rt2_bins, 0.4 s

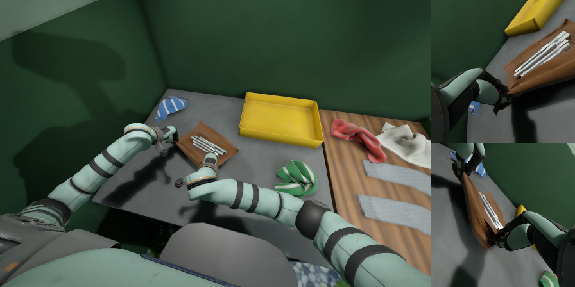R 379 118 849, 20 1 -98, 98 5 20, 0, tips 12 34 104, 18 43 106, 4 32 102. L 462 300 843, 13 -3 -99, -97 19 -14, 0, tips 13 -33 105, 19 -42 106, 3 -39 104. Base. Head 14 49. Camera 120 22 1381, 56 16 -81, 25 -97 -2

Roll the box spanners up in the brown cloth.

0 115 133 115 128 126 137 255 128 128 128 128 128 128 128 128 128 116 133 117 129 128 135 255 128 128 128 128 128 128 128 128 128 128 128 128 128 128
